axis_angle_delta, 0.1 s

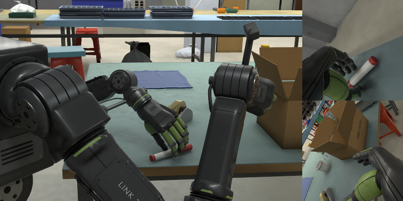R 466 -332 980, 57 79 -23, 73 -62 -28, 96, tips 15 -12 123, 21 106 124, 4 106 125, -13 107 122, -28 104 102. L 469 -138 769, 36 -23 -90, 26 96 -14, 35, tips 15 -22 124, 21 -72 125, 4 -72 125, -12 -72 122, -27 -75 109. Camera -339 -743 1220, 73 61 -30, 64 -77 1

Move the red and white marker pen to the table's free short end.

right position: 0.0 0.0 0.0; rotation: -0.62 -0.78 -0.02 0.1
left position: 0.0 0.0 -0.3; thumb: 0.0 0.0 0.1; index: 0.0 0.0 0.0; middle: 0.0 0.0 0.0; ring: 0.0 0.0 0.0; little: 0.0 0.0 0.0
